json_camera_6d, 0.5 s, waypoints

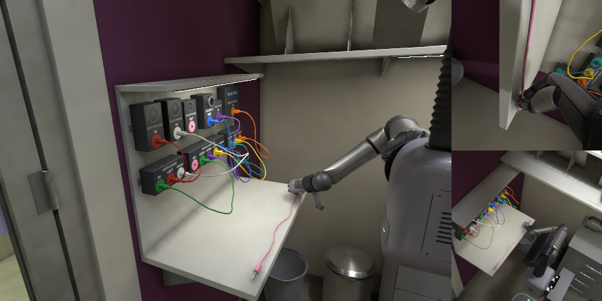R 302 178 1147, 29 36 88, -94 -7 34, 0, tips 12 29 105, 14 43 105, 5 37 58, -8 34 51. Base. Camera 534, -4 -95 -30
{"arm": {"position": [0.302, 0.178, 1.147], "rotation": [-0.183, 0.930, -0.320, -0.938, -0.067, 0.340], "gripper": 0.000, "thumb": [0.012, 0.029, 0.105], "index": [0.014, 0.043, 0.105], "middle": [0.005, 0.037, 0.058], "ring": [-0.008, 0.034, 0.051]}, "base": [0.000, 0.000, 0.000]}

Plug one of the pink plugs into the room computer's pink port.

{"arm": {"position": [0.301, 0.159, 1.140], "rotation": [-0.183, 0.930, -0.320, -0.938, -0.067, 0.340], "gripper": 0.000, "thumb": [0.013, 0.037, 0.103], "index": [0.015, 0.037, 0.103], "middle": [0.005, 0.037, 0.056], "ring": [-0.008, 0.035, 0.050]}, "base": [0.000, 0.000, 0.000]}
